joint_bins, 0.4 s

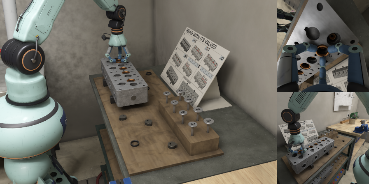R joints -36 31 101 -4 45 27, 404 297 125, -1 0 -100, 98 20 -1, 31, tips 0 -25 132, 19 12 131, -21 11 131. Torso joints 313. Base. Camera 147 -1128 681, 21 86 -45, 97 -26 -4

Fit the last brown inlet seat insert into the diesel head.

128 128 128 128 128 128 50 128 116 135 142 138 139 112 136 139 128 128 128 128
